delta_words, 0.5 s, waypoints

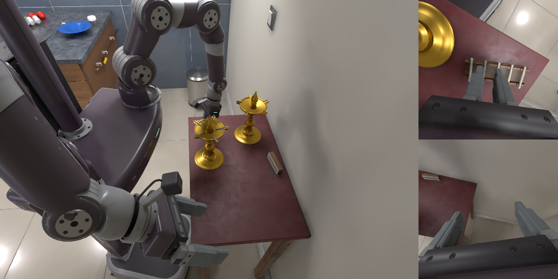R 1 415 151, 77 63 10, 34 -28 -90, 94. L -7 728 762, -20 98 -8, -37 0 93, 22. Base. Camera 795, 1 74 67, 100 -1 0

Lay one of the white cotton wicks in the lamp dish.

R right 0 L left 1 down 7 near 3 ccw 1 B500500500
